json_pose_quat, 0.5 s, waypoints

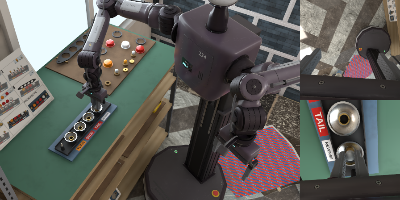R 408 -317 57, 0 0 -100, 34 -94 0, 16. L 340 383 409, 0 0 -100, 0 -100 0, 110. Base. Camera 889 632 1247, -44 -51 -74, -79 61 5
{"right": {"position": [0.408, -0.317, 0.057], "rotation": [0.001, -0.985, -0.173, 0.002], "gripper": 0.016}, "left": {"position": [0.340, 0.383, 0.409], "rotation": [0.001, 1.000, 0.000, -0.001], "gripper": 0.110}, "base": [0.000, 0.000, 0.000]}

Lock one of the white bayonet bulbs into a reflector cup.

{"right": {"position": [0.407, -0.317, 0.056], "rotation": [0.002, -0.995, 0.104, -0.001], "gripper": 0.008}}
